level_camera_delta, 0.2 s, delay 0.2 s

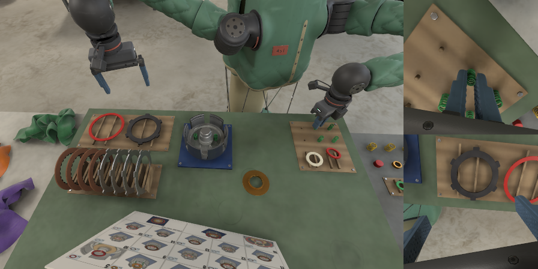R -247 398 467, 0 100 0, -97 0 -24, 110. L 403 597 447, 0 100 0, 90 0 43, 11. Camera 629, -4 82 57, 100 5 0

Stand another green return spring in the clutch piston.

R500500501 L478459495500500500489
